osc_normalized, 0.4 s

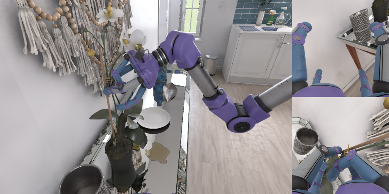R 745 -218 1198, 86 28 -43, 31 -95 0, 3, tips 0 -8 177, -26 0 113, 0 15 172, -80 0 179. L 640 337 906, 77 -64 -7, -58 -74 35, 195, tips 0 110 179, 110 0 179, 0 -110 179, -110 0 179. Camera 584 248 1466, 7 -84 -54, -100 -6 -3

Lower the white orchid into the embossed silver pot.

[0.000, 0.000, 0.000, 0.000, 0.000, 0.000, 1.00, 0.000, 0.049, -0.030, 0.007, 0.000, 0.002, -0.001, -0.006, -0.004, 0.000, 0.000, 0.000, 0.000, 0.000, 0.000, 0.000, 0.000, 0.000, -1.00, 0.000, 0.000, 0.000, 0.000, 0.000, 0.000, 0.000, 0.000, 0.000, 0.000, 0.000, 0.000]
